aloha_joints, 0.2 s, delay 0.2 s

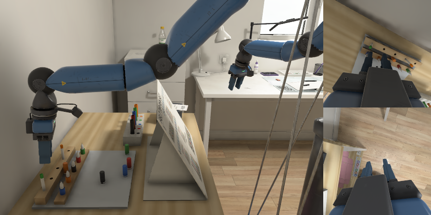R joints -28 40 47 -4 -69 3, 657 81 952, 30 10 -95, 43 -90 5, 34. L joints 97 37 52 -2 -83 8, -3 794 930, -5 9 -99, 96 26 -3, 28. Torso joints 804. Base. Camera -696 461 1345, 94 0 -35, 0 -100 1
[1.698, 0.639, 0.902, -0.042, -1.442, 0.141, 0.29, -0.495, 0.705, 0.820, -0.064, -1.208, 0.052, 0.37, 0.804, 0.000, 0.000, 0.000]

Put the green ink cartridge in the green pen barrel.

[1.753, 0.660, 0.815, -0.015, -1.335, 0.094, 0.29, -0.495, 0.707, 0.817, -0.064, -1.207, 0.052, 0.37, 0.804, 0.000, 0.000, 0.000]
